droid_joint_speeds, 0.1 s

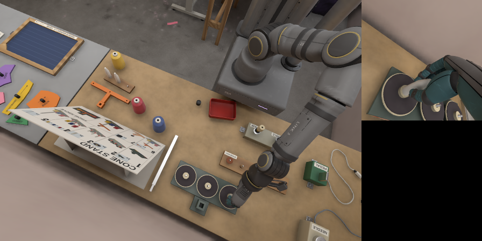R joints -50 45 -40 103 18 11 27, 551 112 77, -1 1 -100, 96 -29 -2, 11, tips 15 28 104, 18 53 106, 3 49 104. Torso joints 574. Base. Camera 620 -101 761, -35 -10 -93, -40 91 5

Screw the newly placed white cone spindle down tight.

[-0.22, 1.02, -0.72, -1.01, 0.27, 1.81, 1.93, 1.00, 0.000, 0.000, 0.000, 0.000, 0.000, 0.000, 0.000, 0.000, 0.000, 0.001, 0.000, 0.000, 0.00]
